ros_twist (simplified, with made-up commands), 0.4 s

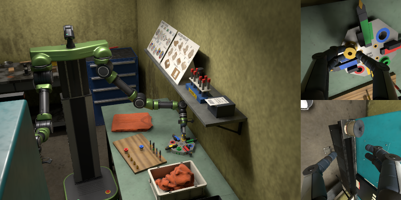R 777 -341 250, 67 -7 -74, 74 -7 67, 70, tips 0 -44 146, 12 43 147, -12 43 147. L 410 747 68, 14 -2 -99, 92 -36 13, 22, tips 0 19 144, 12 -20 146, -12 -19 146. Base. Camera 2133 -184 1386, -83 31 -46, 36 93 -1

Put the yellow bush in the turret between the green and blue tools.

right_twist: {linear: {x: 0.000, y: 0.000, z: 0.000}, angular: {x: 0.00, y: 0.00, z: 0.00}}
right_gripper: {position: 0.070}
right_thumb: {thumb_x: 0.000, thumb_y: 0.000, thumb_z: 0.000}
right_index: {index_x: 0.000, index_y: 0.000, index_z: 0.000}
right_middle: {middle_x: 0.000, middle_y: 0.000, middle_z: 0.000}
left_twist: {linear: {x: -0.003, y: 0.000, z: -0.007}, angular: {x: 0.04, y: 0.13, z: 0.00}}
left_gripper: {position: 0.007}
left_thumb: {thumb_x: 0.000, thumb_y: 0.000, thumb_z: 0.000}
left_index: {index_x: 0.000, index_y: 0.000, index_z: 0.000}
left_middle: {middle_x: 0.000, middle_y: 0.000, middle_z: 0.000}
cmd_vel: {linear: {x: 0.000, y: 0.000}, angular: {z: 0.000}}
